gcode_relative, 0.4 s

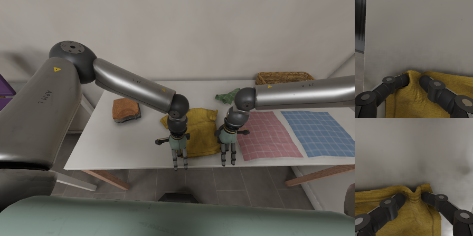R 424 -208 20, -3 0 -100, -99 -14 3, 21, tips 0 -21 144, 23 101 130, 0 18 146, -23 103 129. L 387 13 18, -3 -1 -100, 98 21 -3, 13, tips 0 16 144, 23 -93 137, 0 -14 146, -23 -93 137. Base. Camera 130 2 613, 61 3 -79, 4 -100 0

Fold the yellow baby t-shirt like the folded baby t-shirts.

T1 G91 G1 X0.0 Y0.0 Z0.0 A0.0 B0.0 C0.0 S0.0
T1 M100 (thumb) 0.0 6.3 -1.8
T1 M100 (index) 0.0 -8.0 6.5
T1 M100 (middle) 0.0 -8.3 -2.3
T1 M100 (ring) 0.0 -8.6 6.7
T2 G91 G1 X0.0 Y0.0 Z0.0 A0.0 B0.0 C0.0 S8.4
T2 M100 (thumb) 0.0 -4.5 -1.3
T2 M100 (index) 0.0 -4.0 -2.8
T2 M100 (middle) 0.0 7.4 -2.1
T2 M100 (ring) 0.0 -2.6 -1.5
